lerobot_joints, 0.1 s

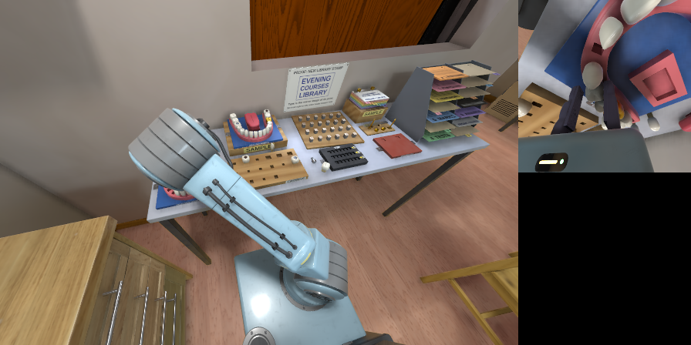R joints -59 41 -36 102 17 55 23, 485 296 964, 1 1 -100, 49 87 1, 33. Torso joints 552. Base. Head -14 51. Camera 14 166 1533, 61 -16 -78, -25 -97 0
{"j1.pos": -59.1, "j2.pos": 40.7, "j3.pos": -35.7, "j4.pos": 101.8, "j5.pos": 16.9, "j6.pos": 54.9, "j7.pos": 22.6, "grip.pos": 45, "t1.pos": 551.6, "forward.pos": 0.0, "left.pos": 0.0, "turn_left.pos": 0.0, "pan.pos": -14.4, "tilt.pos": 51.0}

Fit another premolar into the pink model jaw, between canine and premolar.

{"j1.pos": -59.6, "j2.pos": 41.2, "j3.pos": -36.6, "j4.pos": 101.2, "j5.pos": 17.4, "j6.pos": 55.8, "j7.pos": 22.0, "grip.pos": 52, "t1.pos": 551.5, "forward.pos": 0.0, "left.pos": 0.0, "turn_left.pos": 0.0, "pan.pos": -14.4, "tilt.pos": 51.0}
